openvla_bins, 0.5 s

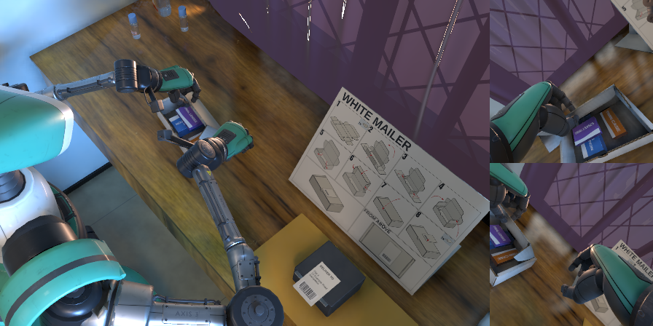R -29 -34 1235, 14 34 93, 51 -83 22, 17, tips 15 24 124, 15 69 125, 6 44 74, -10 40 66, -22 39 60. L -145 -163 1364, 18 43 88, -82 56 -11, 0, tips 16 -37 123, 17 -56 122, 7 -45 64, -10 -42 58, -22 -41 52. Base. Camera 1185, 0 -55 -84

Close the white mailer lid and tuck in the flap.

128 128 128 128 128 128 47 128 128 128 128 128 128 128 128 128 128 128 128 128 128 128 111 149 141 164 177 95 0 126 139 132 126 118 132 128 128 128 127 127 127 128 128 128 128 128 128
